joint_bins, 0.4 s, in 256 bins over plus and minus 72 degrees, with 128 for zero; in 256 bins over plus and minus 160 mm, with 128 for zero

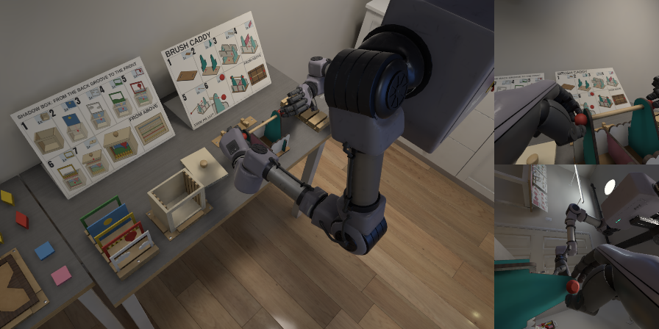R joints 17 8 51 103 -109 -161, 397 -77 963, 31 93 -22, -71 38 60, 30, tips 15 24 124, 23 70 126, 5 69 125, -11 40 66, -27 38 60. L joints -22 -1 109 67 -32 -40, 404 109 963, 39 -62 -68, -87 0 -50, 15, tips 15 -32 124, 22 -64 125, 5 -61 125, -12 -43 56, -28 -40 51. Torso joints 729. Base. Camera -137 674 1828, 41 -46 -79, -70 -72 5

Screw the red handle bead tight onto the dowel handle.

128 128 128 129 128 132 57 128 131 128 127 123 128 128 124 128 128 128 128 128 128 128 128 128 128 128 128 128 2 128 128 128 128 128 128 128 128 128 128 128 128 128 128 128 128 128 128 128
